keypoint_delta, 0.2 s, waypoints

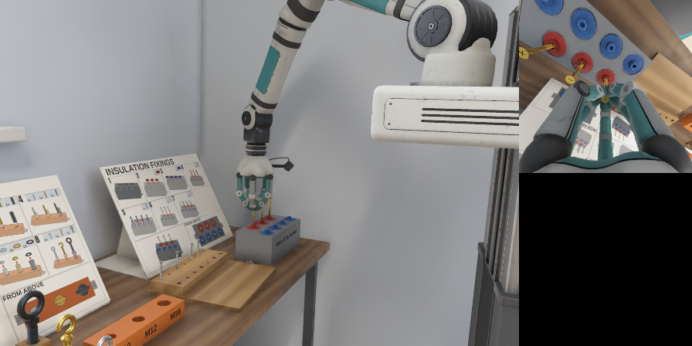R -6 289 1226, 0 100 0, -69 0 -72, 3, tips 0 -9 144, 8 -3 144, 5 7 144, -6 8 144, -9 -3 145. Base. Camera 432, 0 15 99, 100 -3 0

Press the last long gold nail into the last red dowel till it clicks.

R501502499502501503496501497t500500500i500500500m500501500r500500500l500500500 B500500500
